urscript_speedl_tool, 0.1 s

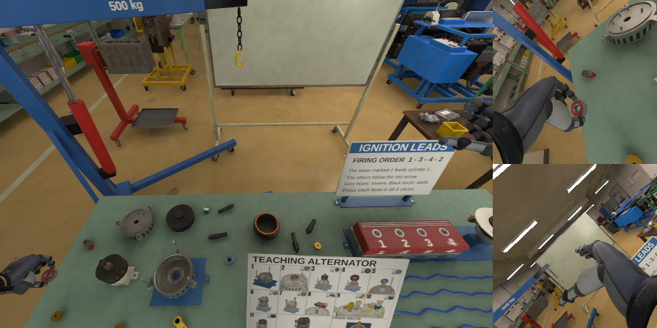R 394 202 301, -66 -6 75, 74 -25 62, 96, tips 15 -12 123, 21 106 124, 4 106 125, -13 107 122, -28 104 102. L -667 730 191, -4 100 3, 18 3 -98, 22, tips 15 -20 124, 16 -69 125, 6 -45 63, -10 -42 56, -22 -41 51. Base. Camera 1603, 0 72 70, 100 0 0

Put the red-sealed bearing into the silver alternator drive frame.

speedl(in_tool([0.000, 0.000, 0.000, 0.00, 0.00, 0.00]), a=5) # right
rq_move(0) # right
set_thumb([0.000, 0.000, 0.000]) # right
set_index([0.000, 0.000, 0.000]) # right
set_middle([0.000, 0.000, 0.000]) # right
set_ring([0.000, 0.000, 0.000]) # right
set_little([0.000, 0.000, 0.000]) # right
speedl(in_tool([0.100, -0.045, -0.111, 0.26, -0.12, -0.04]), a=5) # left
rq_move(238) # left
set_thumb([0.000, 0.000, 0.000]) # left
set_index([0.000, 0.000, 0.000]) # left
set_middle([0.000, 0.000, 0.000]) # left
set_ring([0.000, 0.000, 0.000]) # left
set_little([0.000, 0.000, 0.000]) # left
set_base([0.000, 0.000, 0.00])
